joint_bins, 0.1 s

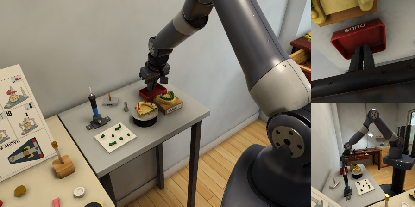R joints 27 54 76 2 30 -5, 590 -270 34, 32 -14 -94, 41 91 0, 6. Torso joints 543. Base. Camera 127 452 599, 42 -68 -60, -87 -49 -5

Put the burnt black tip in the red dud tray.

128 129 128 128 128 128 1 128 128 128 128
